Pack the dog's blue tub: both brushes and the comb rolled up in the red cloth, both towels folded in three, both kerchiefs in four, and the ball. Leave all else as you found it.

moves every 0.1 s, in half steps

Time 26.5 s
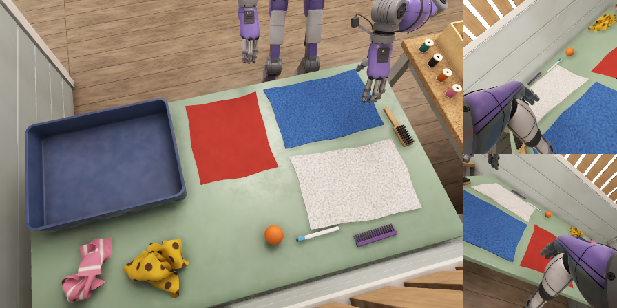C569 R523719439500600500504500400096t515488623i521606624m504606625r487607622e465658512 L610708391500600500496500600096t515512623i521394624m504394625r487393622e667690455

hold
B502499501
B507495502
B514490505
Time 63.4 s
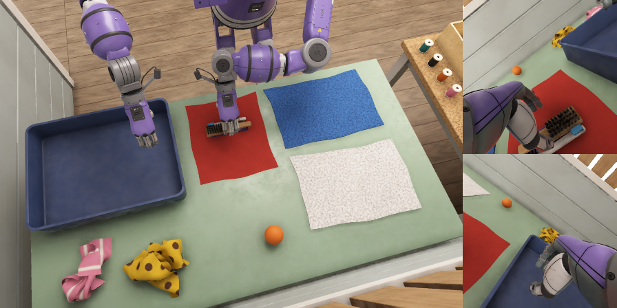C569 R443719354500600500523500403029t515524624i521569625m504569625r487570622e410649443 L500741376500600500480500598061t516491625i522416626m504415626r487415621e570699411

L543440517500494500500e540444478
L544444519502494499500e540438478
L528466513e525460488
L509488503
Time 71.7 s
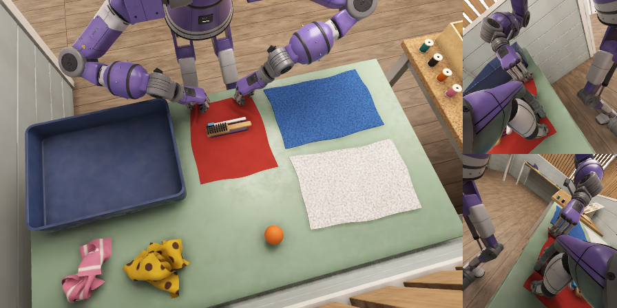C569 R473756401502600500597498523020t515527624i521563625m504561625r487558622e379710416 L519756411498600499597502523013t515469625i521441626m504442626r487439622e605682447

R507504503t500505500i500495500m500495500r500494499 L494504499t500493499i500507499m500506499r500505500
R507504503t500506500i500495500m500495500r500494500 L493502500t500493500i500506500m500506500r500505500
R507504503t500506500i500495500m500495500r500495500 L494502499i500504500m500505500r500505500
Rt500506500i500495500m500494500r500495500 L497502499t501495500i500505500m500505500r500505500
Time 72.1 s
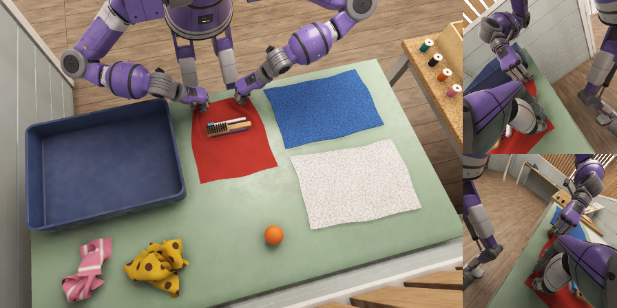C569 R474756402502600500597498523008t514532625i521556625m504554626r487550622e380711416 L518756411498600499597502523000t514462625i521448625m504450625r487446622e605683445

Rt501506500i500495500m500494500r500496500 Lt501492499i500505499m500504500r500505500
Rt501507500i500495500m500494500 Lm500503500r500505500
Rt501507500i500495500 Lt500492499i500504499r500505500
Rt501507500i500494499 Lt501491497i499505498m500503498
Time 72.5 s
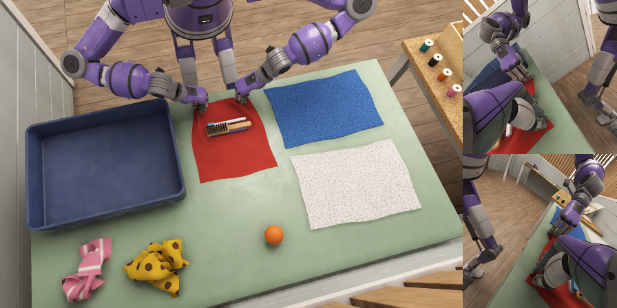C569 R474756402502600500597498523000t514536626i521552626m504548626r487547622e380711416 L518756411498600499597502523000t514460626i522450625m504452626r487452622e605683445

Ri500497499 Lt503477490i498513494m501507496
Rt502519493i499490496m501494496 Lt505465482i497519491m501510494
Rt504532486i498483493m501490495 Lt506462480i498520490m501511494
Rt505540479i497478489m501488493
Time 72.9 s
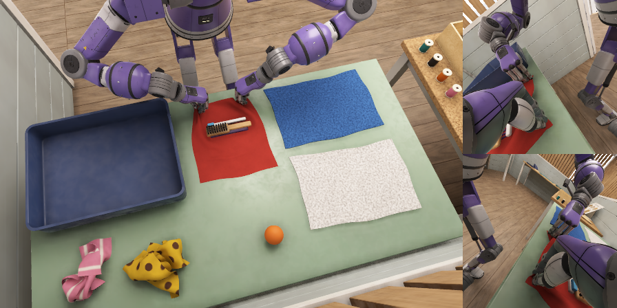C569 R474756402502600500597498523000t515537626i521550625m503546625r487547622e380711416 L518756411498600500597502523000t513457624i521453625m505453625r487453622e605683445

Lt506464481
hold
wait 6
R500504500
R500498500 L501494497
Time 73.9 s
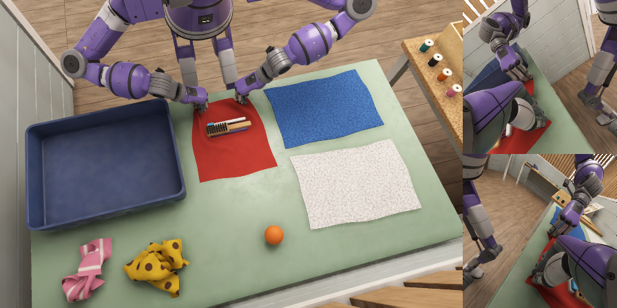C569 R474756401502600500597498523000t516538626i522550626m506547626r487547622e380711416 L518756411498600500597502523000t513456624i521452625m504453625r487453622e605683445

R501492497 L499488496
R502486496 L499486496
R501482497 L501484497
R501484497 L501484497
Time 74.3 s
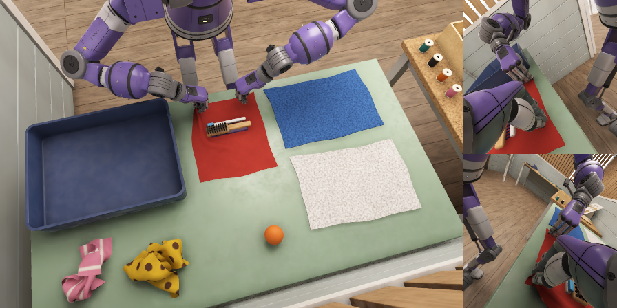C569 R474753401502600501597497523000t516538625i522550626m506547626r487547622e380711415 L518753410498600500597502523000t513456624i521452625m504453626r487453622e605681446

R501486497 L501484497t502501500i500498500m500497499r500496500
R501490497 L501490497
Lm500498500
Lt504477490i499513494m500506497
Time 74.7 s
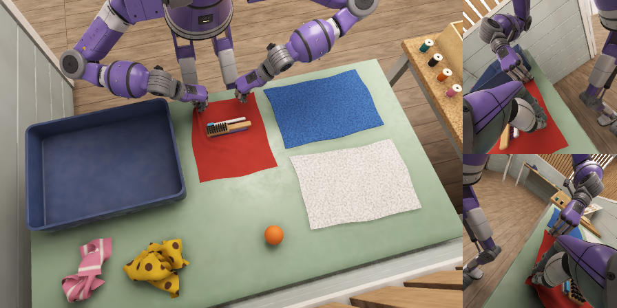C569 R474751400502600500597498523000t516538625i522550626m506547626r487547622e380710414 L518751410498600500597502523000t514458625i521449625m504450625r487449622e605680446

Lt503479491i499512495m500505497
Lt502490497i499506498m500502499
Lt501499500i498502500m501500500
hold
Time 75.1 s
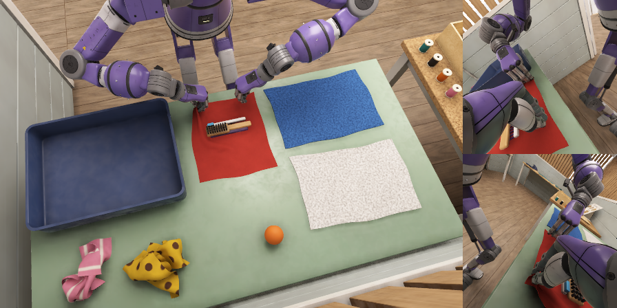C569 R474751400502600500597498523000t516538625i522550626m506547626r487547622e380710414 L518751410498600500597502523000t514456624i522448626m504450625r487449622e605680446

Lt501499499i500502499
Lt501499499i500502499m499500500
hold
Lt501498499i500499500m499500500
Lm501500500
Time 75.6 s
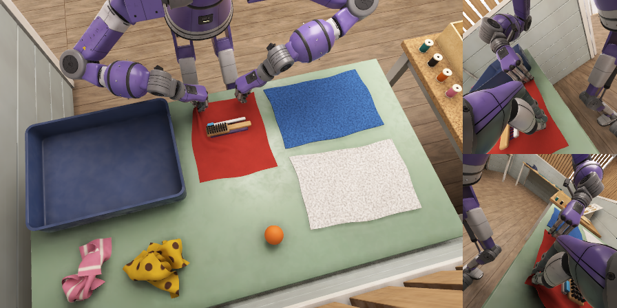C569 R474751400502600501597498523000t516538625i522550626m506547626r487547622e380710414 L518751410498600500597502523000t513459624i521451625m503450625r487449622e605680446

Lt501497499
Lt501496499m501501500
hold
hold
Lt501497499
hold
hold
hold
hold
hold
hold
hold
hold
Li501497500
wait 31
L503500501
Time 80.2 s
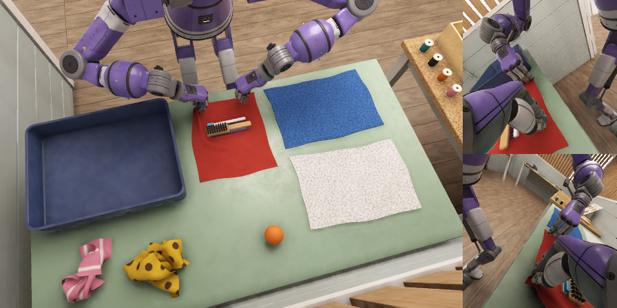C569 R474751400502600501597498523000t516538625i522550626m506547626r487547622e380710414 L518751410498600500597502523000t513459624i522451625m504450625r487449622e605680446

Lt500502499i502491502m500496500r500496500
L506502501t500514501i501482503m500490501r500491500
L506502501501500497500t500524500i503472502m500480501r500480501
L506500501t501523500i500478500m500479500r500478500
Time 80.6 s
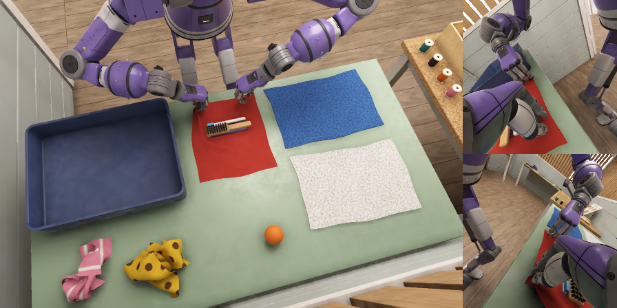C569 R474751400502600501597498523000t516538625i522550626m506547626r487547622e380710414 L519752410499600500597501523019t513472625i523436629m504439626r487439622e605680446

L503500501t501513499i499485498m500485499
L504502499i498493498m500491499r500492499
L506502501i499497499
L506500501501500497500i499500499
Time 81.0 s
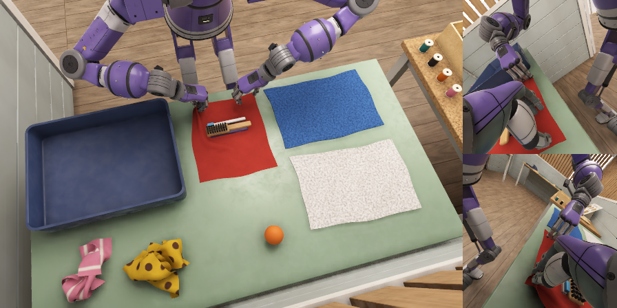C569 R474751400502600501597498523000t516538625i522550626m506547626r487547622e380710414 L520752410499600500597501523048t514485624i522422626m504423625r487423622e606680447

hold
L502500499t501499500
Lt501499501i500501500
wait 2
Lt500499500
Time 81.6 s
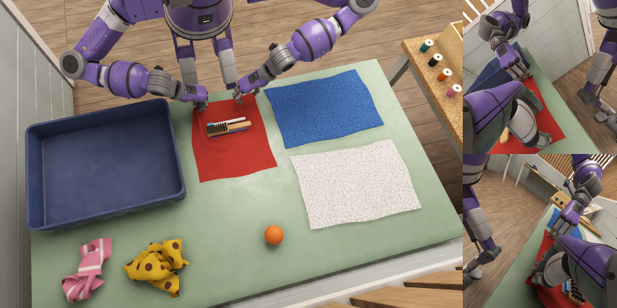C569 R474751400502600501597498523000t516538625i522550626m506547626r487547622e380710414 L520752410500600500597500523046t515483625i521423626m504423625r487422621e606680447

hold
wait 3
L501508502
L504518502
L503518501
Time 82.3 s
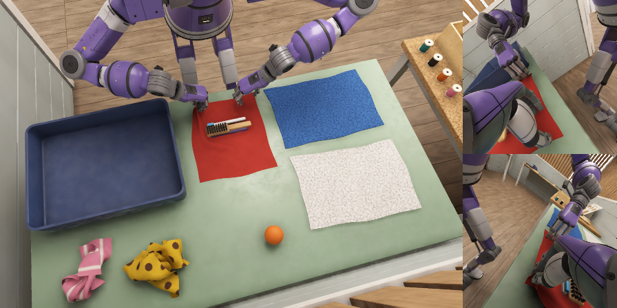C569 R474751400502600501597498523000t516538625i522550626m506547626r487547622e380710414 L521754410500600500597500523046t515483625i521423626m504423625r487422621e606681447

L500516500
L500514500
L500512500e498498494
hold
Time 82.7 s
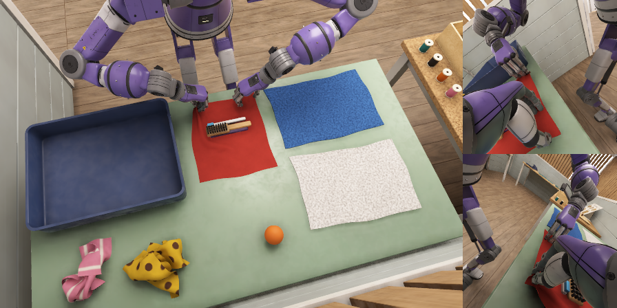C569 R474751400502600500597498523000t516538625i522550626m506547626r487547622e380710414 L521756410500600500597500523045t515484625i521424625m504423625r487422621e605681447

hold
Li499499500
hold
hold
hold
Li500499500
Li500498500
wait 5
Li501499500
Lt501501500m499500501
hold
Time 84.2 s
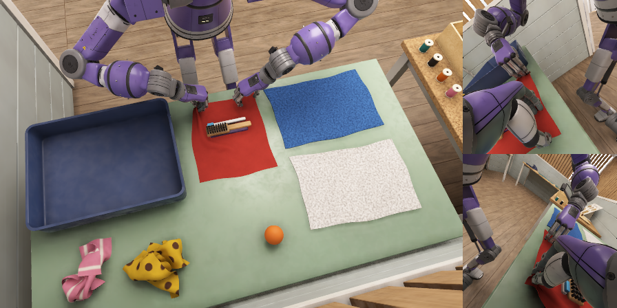C569 R474751400502600500597498523000t516538625i522550626m506547626r487547622e380710414 L521756410500600500597500523046t515484624i521422625m504423625r487422621e605681446

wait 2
Lt499500500
Li500500501
Lt499499500
Li499500500m500499500
Li499500500
Lm501499500
Lt500498500i500502500m501502500r500502500
Lt500495500i500506500m500505500r500505500
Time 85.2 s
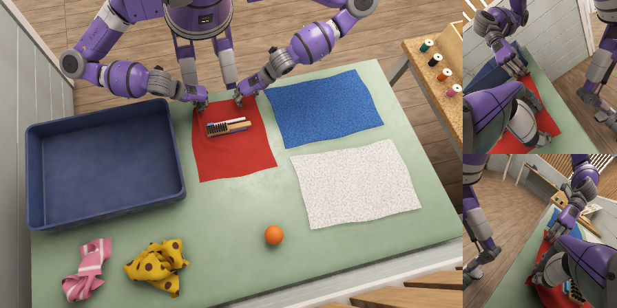C569 R474751400502600500597498523000t516538625i522550626m506547626r487547622e380710414 L521756410500600500597500523044t515483624i521423626m504424625r487423621e605681446

L499504498
L496504498t500495500i500506500m500505500r500505500
L496504498t500496500i500506500m500505500r500505500
L497504499t500495500i500506500m500505500r500505500
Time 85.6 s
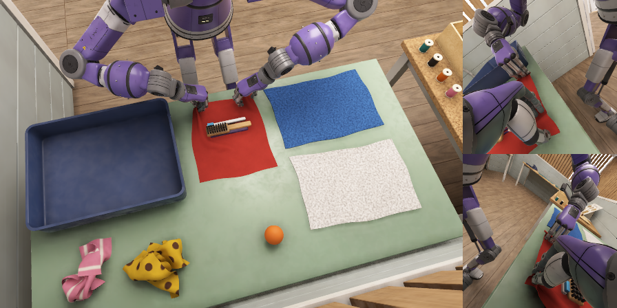C569 R474751400502600500597498523000t516538625i522550626m506547626r487547622e380710414 L520756410500600500597500523033t515478625i521429626m504431625r487430621e605681445

L497504499t500495500i500507500m500505500r500505500
L497504499t500495500i500507500m500505500r500505500
L497506499t500495500i500507500m500505500r500505500
L497506499t500495500i500508499m500505500r500505500
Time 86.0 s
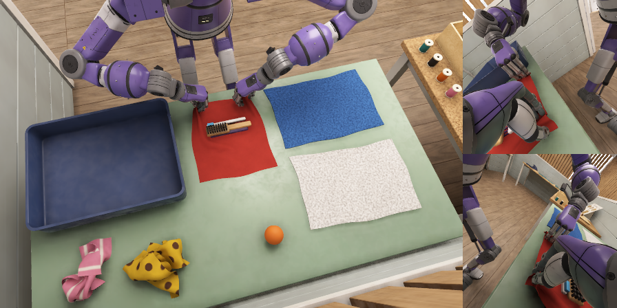C569 R474751400502600500597497523000t516538625i522550626m506547626r487547622e380710414 L518756410499600500597501523020t515472625i521436626m504437625r487436622e605682444

L497506499t500495500i500508499m500505500r500505500
L497506499t500495500i500508499m500505500r500505500
L497506499t500494500i500506500m500505500r500505500
L494506499t500492499i500506500m500505500r500505500
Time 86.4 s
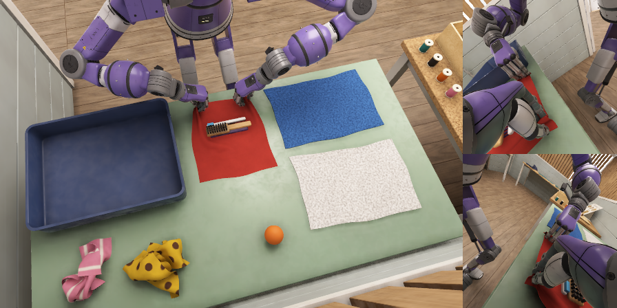C569 R474751401502600500597498523000t516538625i522550626m506547626r487547622e381710414 L518756410500600500597500523012t515470626i521444626m504443626r487443622e604682443

L494506499t500490499i500506500m500505500r500505500
Lt500490499i500507499m500505500r500505500
Li500506499m500506500r501505500
Lt500494500i500505499m500506500r501506500
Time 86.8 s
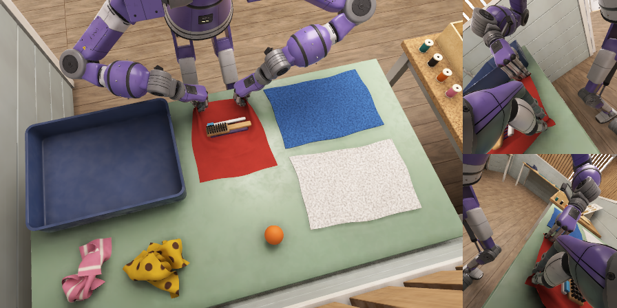C569 R474751400502600501597497523000t516538625i522550626m506547626r487547622e380710414 L517756409500600500597500523000t515462625i521449626m504449626r488449622e604682443

Lt500492499m500505499
Lt501486496i499508497m500504498
Lt503472488i498516493m501508495
Lt505461480i497523489m502512493
